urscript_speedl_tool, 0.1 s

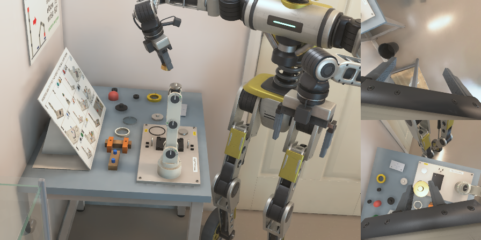R 1 630 1430, 38 91 17, 44 -1 -90, 35. L 335 583 905, 0 100 0, 84 0 -55, 110. Base. Camera 936, 4 51 86, 100 -8 0

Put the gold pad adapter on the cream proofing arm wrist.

speedl(in_tool([-0.016, 0.169, -0.173, -0.29, 0.09, 0.46]), a=5) # right
rq_move(205) # right
speedl(in_tool([0.000, 0.000, 0.000, 0.00, 0.00, 0.00]), a=5) # left
rq_move(0) # left
set_base([0.000, 0.000, 0.00])
